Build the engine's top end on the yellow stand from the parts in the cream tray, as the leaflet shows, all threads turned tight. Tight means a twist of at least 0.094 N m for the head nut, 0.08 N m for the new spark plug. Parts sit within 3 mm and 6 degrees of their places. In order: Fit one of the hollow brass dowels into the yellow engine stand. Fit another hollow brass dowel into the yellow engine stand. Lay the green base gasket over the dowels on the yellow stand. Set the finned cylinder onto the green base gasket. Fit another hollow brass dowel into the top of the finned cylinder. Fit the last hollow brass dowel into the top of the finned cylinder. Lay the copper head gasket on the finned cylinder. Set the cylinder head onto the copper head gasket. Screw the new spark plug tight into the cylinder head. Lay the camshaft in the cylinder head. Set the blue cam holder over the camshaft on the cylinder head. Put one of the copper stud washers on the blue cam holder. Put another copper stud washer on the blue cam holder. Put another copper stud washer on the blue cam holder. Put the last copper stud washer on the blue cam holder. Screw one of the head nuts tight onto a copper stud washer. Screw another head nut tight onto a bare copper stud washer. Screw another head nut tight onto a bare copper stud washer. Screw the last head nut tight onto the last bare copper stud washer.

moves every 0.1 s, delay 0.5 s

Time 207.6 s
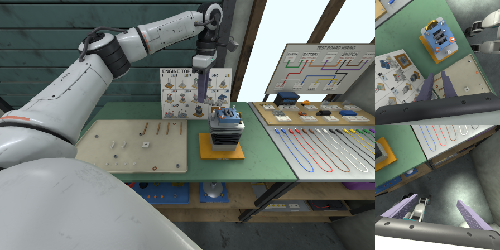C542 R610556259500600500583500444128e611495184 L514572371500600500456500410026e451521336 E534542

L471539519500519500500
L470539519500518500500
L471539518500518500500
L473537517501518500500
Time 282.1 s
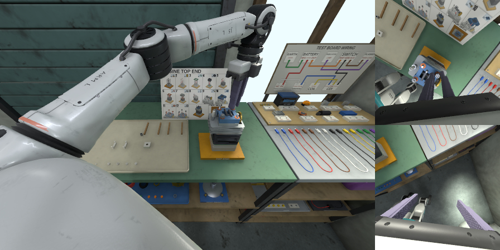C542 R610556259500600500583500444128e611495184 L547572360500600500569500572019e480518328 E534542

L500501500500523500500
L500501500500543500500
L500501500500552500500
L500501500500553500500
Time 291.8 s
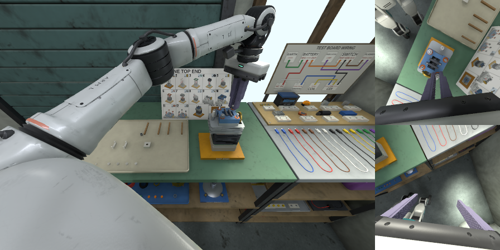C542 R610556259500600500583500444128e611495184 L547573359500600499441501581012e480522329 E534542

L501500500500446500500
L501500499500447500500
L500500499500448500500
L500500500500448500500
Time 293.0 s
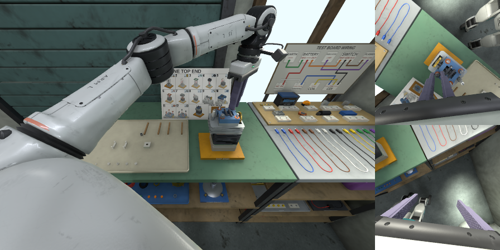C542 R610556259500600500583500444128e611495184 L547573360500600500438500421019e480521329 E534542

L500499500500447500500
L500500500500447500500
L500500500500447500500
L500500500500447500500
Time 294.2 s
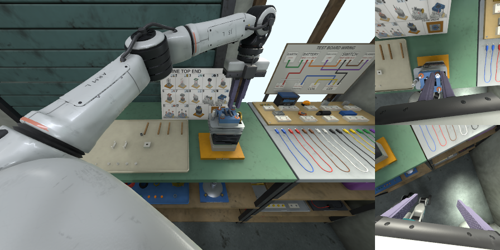C542 R610556259500600500583500444128e611495184 L547573360500600500600500507019e480519329 E534542

L500500500500489500500
hold
L500501500500504500500
L500501500500523500500
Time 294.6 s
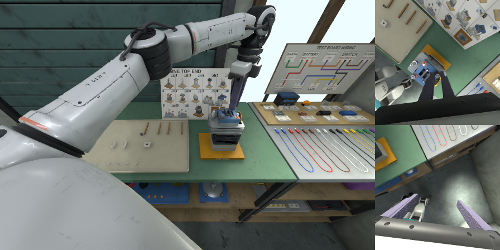C542 R610556259500600500583500444128e611495184 L547573360500600500556500583019e480519328 E534542

L500501500500543500500
L500501500500551500500
L500501500500553500500
L500501500500553500500
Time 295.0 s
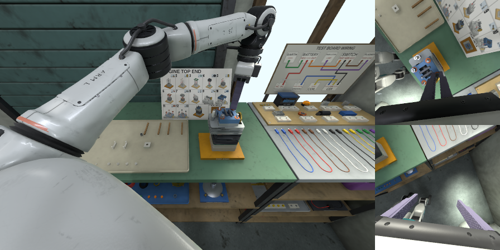C542 R610556259500600500583500444128e611495184 L547573360500600500541500591013e480518328 E534542

L500501500500553500500
L500500500500553500500
L500500500500553500500
L500500500500553500500
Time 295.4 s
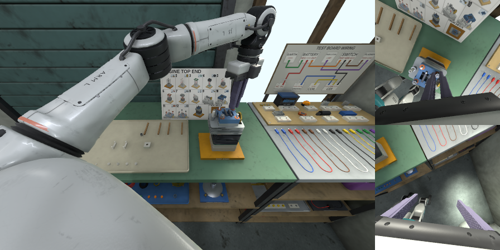C542 R610556259500600500583500444128e611495184 L547573360500600500587500550012e480518328 E534542

L500500500500553500500
L500500500500553500500
L499500500500553500500
L499500500500552500500
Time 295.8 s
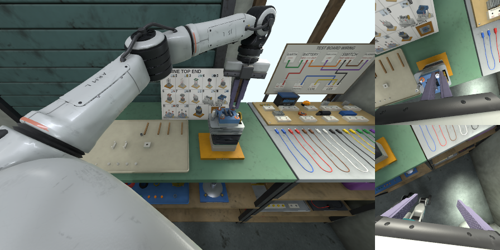C542 R610556259500600500583500444128e611495184 L547573360500600500596500472012e480519329 E534542

L499500500500552500500
L499500500500553500500
L499500500500553500500
L499500500500553500500
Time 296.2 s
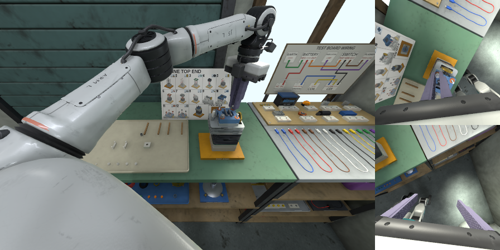C542 R610556259500600500583500444128e611495184 L547573360500600500546500411012e480520329 E534542

L499500501500553500500
L499500501500553500500
L500500501500553500500
L500500501501553500500
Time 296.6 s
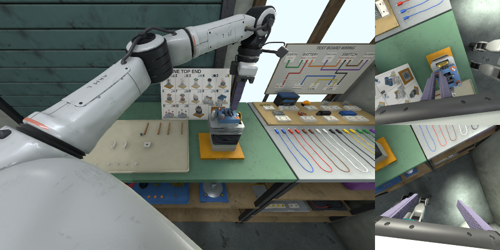C542 R610556259500600500583500444128e611495184 L547573359500600500468500405012e480521329 E534542

L500500501501552500500
L500500501500552500500
L500500501500553500500
L500500501501553500500
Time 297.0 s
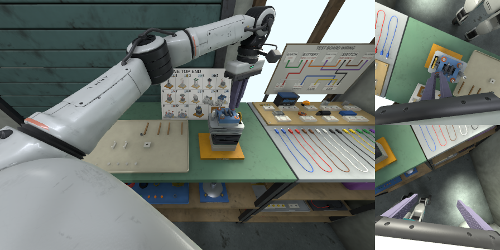C542 R610556259500600500583500444128e611495184 L547573359500600499409500458012e480522329 E534542

L500500501501549500500
L500500501500531500500
hold
hold
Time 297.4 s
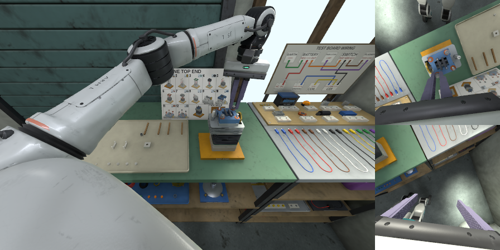C542 R610556259500600500583500444128e611495184 L547573359500600499406500535012e480522329 E534542

hold
L500500501500499500510
L500500501500495500507
L500500501501477500500
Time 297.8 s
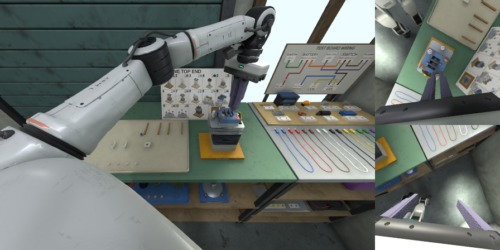C542 R610556259500600500583500444128e611495184 L547573360500600499441500581012e480522329 E534542

L500500500501457500500
L500500499500449500500
L500500499499448500500
L501500500500447500500
L501500500500447500500
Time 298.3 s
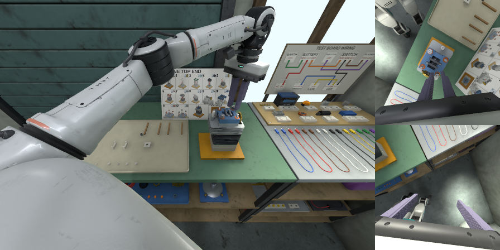C542 R610556259500600500583500444128e611495184 L547573360500600499439501579023e481523329 E534542

L500500500500447500500
L500500500500447500500
L500500500500447500500
L500500500500448499500e498497501
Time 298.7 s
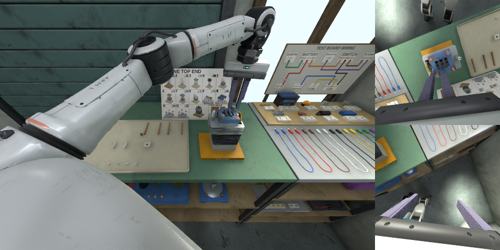C542 R610556259500600500583500444128e611495184 L547573360500600500402500520019e480522329 E534542

L500500500500448499500
L500500500500447500500
L500500500500447500500
L500500500500447500500
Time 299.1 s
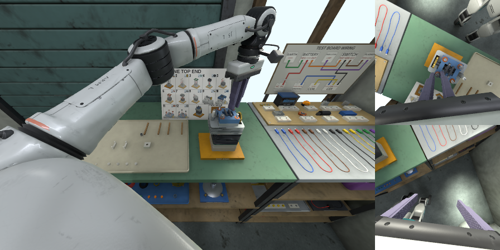C542 R610556259500600500583500444128e611495184 L547573360500600500418500443019e481522329 E534542

L500500500500447500500
L500500500500447500500
L500500500500447500500
L500500500500448500500
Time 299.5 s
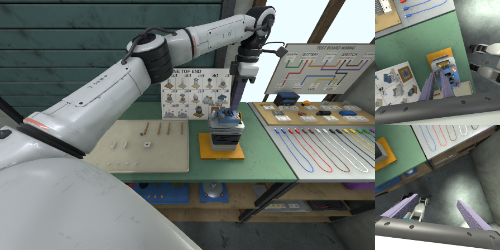C542 R610556259500600500583500444128e611495184 L547573360500600500494500400019e480521329 E534542

L500500500500448500500
L500500500500447500500
L500500500500447500500e500496499
L500500500500447500500
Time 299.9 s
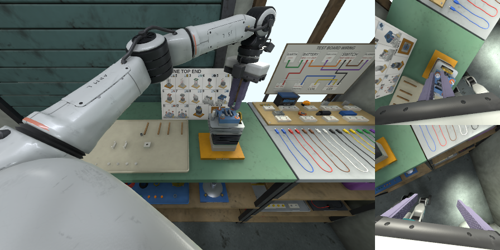C542 R610556259500600500583500444128e611495184 L547573360500600500568500426019e480521329 E534542

L500500500500447500500
L500500500500448500500
L500499500500448500500
L500499500500451500481
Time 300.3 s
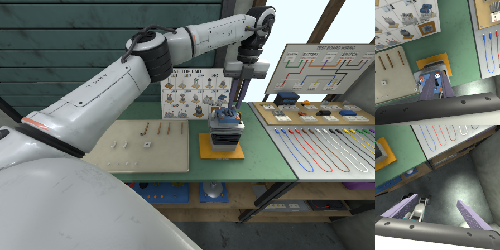C542 R610556259500600500583500444128e611495184 L547573360500600500600500497019e480520329 E534542

L500500500500469500500
L500501500500488500500
hold
L500500500500504500500
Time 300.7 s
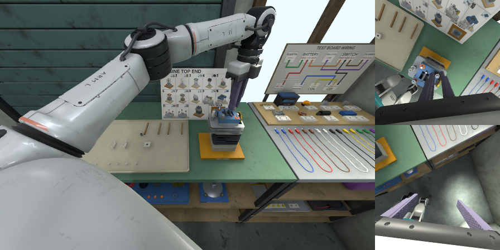C542 R610556259500600500583500444128e611495184 L547573360500600500572500570019e480519328 E534542

L500500500500524500500
L500500500500544500500
L500500500500552500500
L500500500500553500500
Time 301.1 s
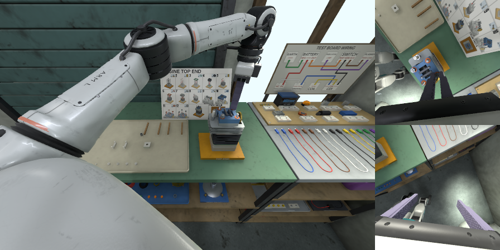C542 R610556259500600500583500444128e611495184 L547573360500600500540500592013e480518328 E534542

L500500500500553500500
L500500500500553500500
L500500500500553500500
L500500500500553500500
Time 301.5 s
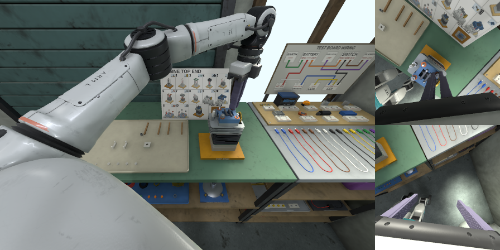C542 R610556259500600500583500444128e611495184 L547573359500600500576500565012e480519328 E534542

L500500500500553500500
L500500500500553500500
L500500500500554500500
L500500500500554500500
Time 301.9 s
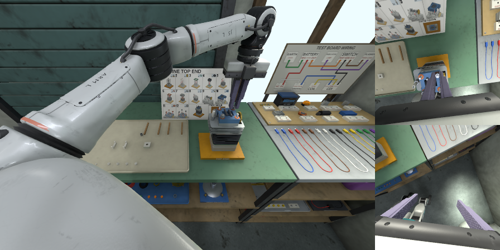C542 R610556259500600500583500444128e611495184 L547573360500600500600500490012e480520329 E534542

L500500500500553500500
L500500500500553500500
L500499500500553500500
L500499500500553500500
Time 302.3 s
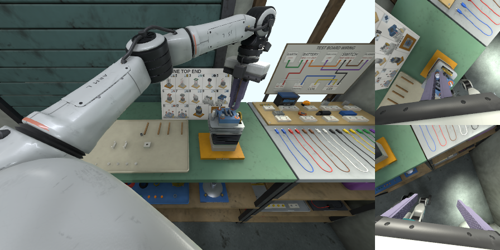C542 R610556259500600500583500444128e611495184 L547573360500600500562500421012e480520329 E534542

L500499500500553500500
L500499500500554500500
L500499500500554500500
L500499500500550500500
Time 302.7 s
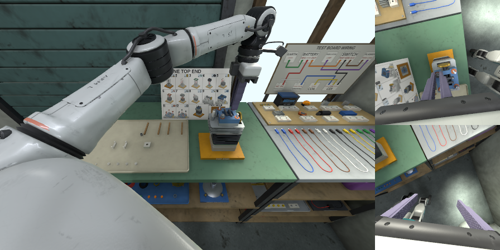C542 R610556259500600500583500444128e611495184 L547573359500600500495500400012e480521329 E534542

L500499500500531500500
L500499500500511500500
hold
L500499500500501500500
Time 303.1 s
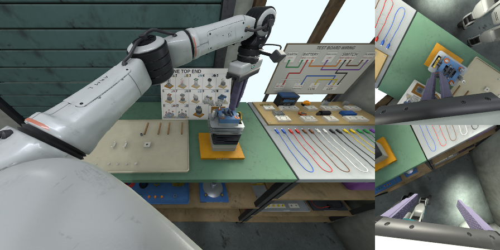C542 R610556259500600500583500444128e611495184 L547573359500600500418500442012e480522329 E534542

hold
hold
hold
hold
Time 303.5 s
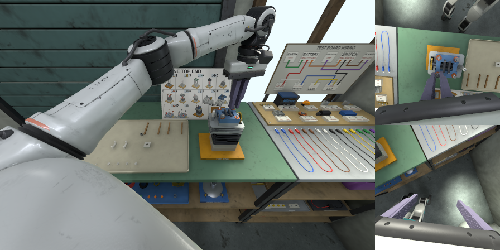C542 R610556259500600500583500444128e611495184 L547573360500600500403500476013e480522329 E534542

hold
hold
L500498500
hold
hold
L500498500500500500510
L500498500500500500508
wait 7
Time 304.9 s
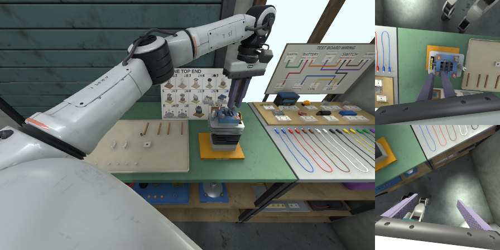C542 R610556259500600500583500444128e611495184 L547573360500600500403500476023e481522329 E534542

hold
L500501500
hold
L500501500
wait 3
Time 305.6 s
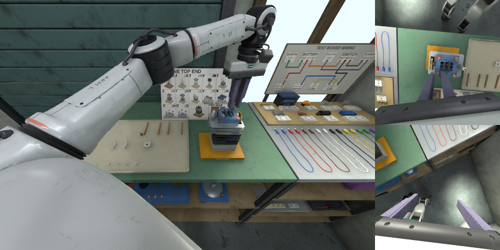C542 R610556259500600500583500444128e611495184 L547573360500600500403500476021e481522329 E534542

L498488500
L494477500500499500503
L482479500500494500500
L467488502500487500500
L456495503500483500500e450497515
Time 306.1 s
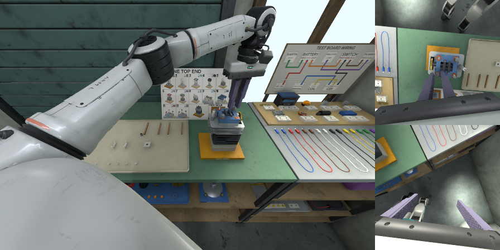C542 R610556259500600500583500444128e611495184 L547573360500600500403500476021e481522329 E534542

L451498502500482500500e446498513
L450500502500481500500
L450502502499481500500
L450504502499481500500
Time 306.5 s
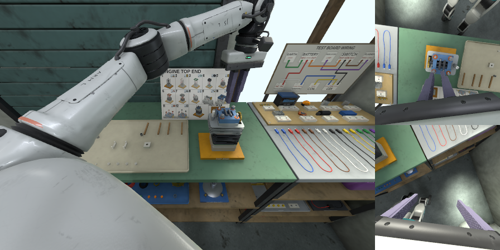C542 R610556259500600500583500444128e611495184 L543566360500600500404500473021e477519330 E534542

L450505502499481500500
L451507502499481501500
L452509502499481501500
L452512502499481501500
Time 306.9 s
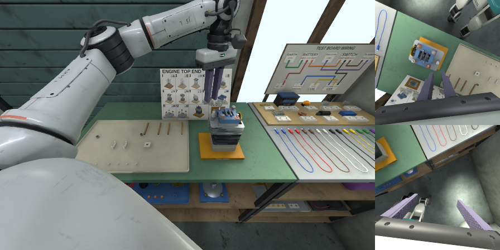C542 R610556259500600500583500444128e611495184 L520565361501600501417501445024e455518335 E534542

L452514502500481500500
L453517502500482500500
L454518502499482501500
L454519502499481501500
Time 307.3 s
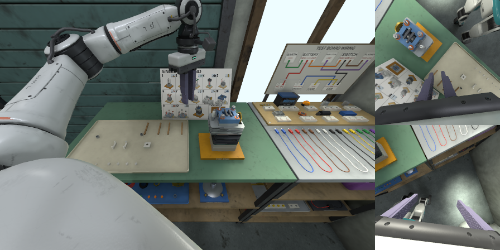C542 R610556259500600500583500444128e611495184 L498568362501600500436501423024e433522335 E534542

L454519502500481500500
L454519502500481500500
L453519502500481501500
L454519502500481501500
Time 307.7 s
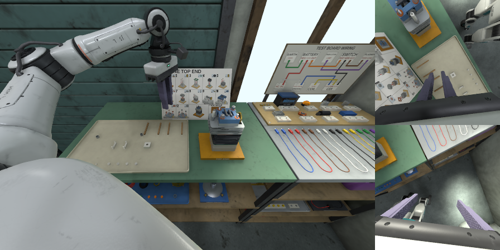C542 R610556259500600500583500444128e611495184 L477575362501600500461501408024e415527330 E534542

L454520502499481500500
L454519502500482500500
L454519502500482500500
L453519502500481501500
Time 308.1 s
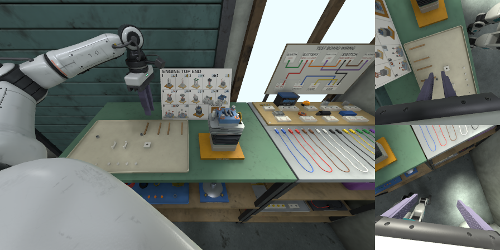C542 R610556259500600500583500444128e611495184 L457583363501600500490500401024e399533321 E534542

L453519502500481501500e485507478
L454519502500481500500e487508479
Re500502500 L454519502500481500500e489507481
L454519502500481500500e492505483
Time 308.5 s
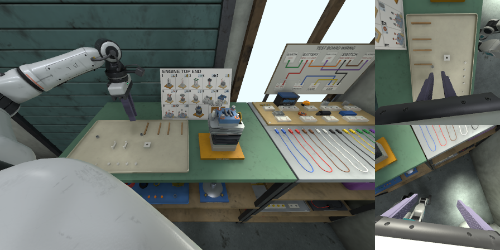C542 R610556259500600500583500444128e611495184 L436592364501600500518500402024e388538310 E534542

L454519503500482500500
L454520502500482501500
L454520501500481501500
L456518502501481501500
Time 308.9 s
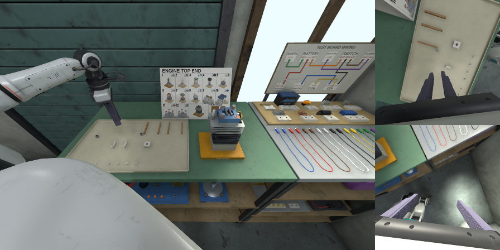C542 R610555259500600500583500444128e611495184 L418598365501600500543500410024e381540300 E534542

L461518502501482501500
L473519502500489500500
L485518501500496500500
L494511501
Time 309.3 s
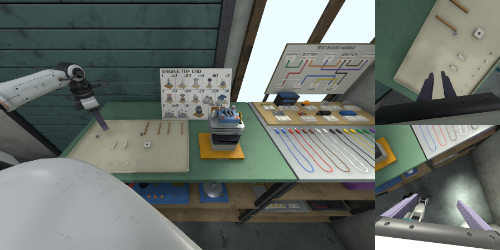C542 R610556259500600500583500444128e611495184 L395609366501600499569499428024e377542294 E534542

L499504500
hold
hold
hold
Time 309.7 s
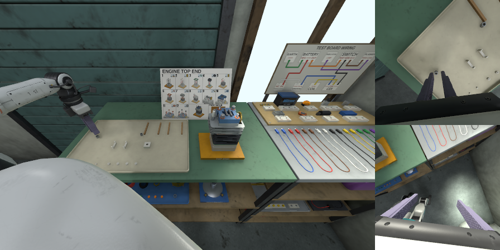C542 R610556259500600500583500444128e611495184 L380617366501600499583499444024e377542292 E534542

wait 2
L500507500500502500500e501504500
L499513500500504501500
L499514500
L500511499
